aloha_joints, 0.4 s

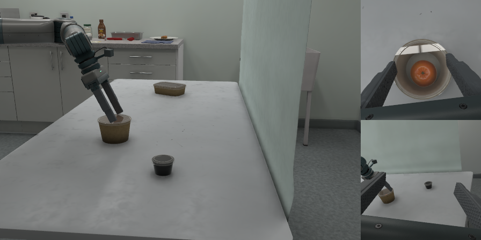R joints 34 13 -5 136 -113 77 17, 544 -34 331, 46 89 -7, 82 -45 -36, 128. L joints 72 87 -77 117 -117 77 72, 519 591 94, 34 27 -90, 62 -79 0, 92. Torso joints 598. Camera 1455 -160 435, -62 73 -29, 76 65 1
[1.258, 1.511, -1.349, 2.039, -2.050, 1.348, 1.257, 0.72, 0.591, 0.227, -0.092, 2.374, -1.972, 1.350, 0.299, 1.00, 0.598]

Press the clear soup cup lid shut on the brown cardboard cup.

[1.355, 1.523, -1.233, 2.092, -1.916, 1.543, 1.219, 1.00, 0.595, 0.228, -0.091, 2.381, -1.971, 1.354, 0.306, 1.00, 0.597]
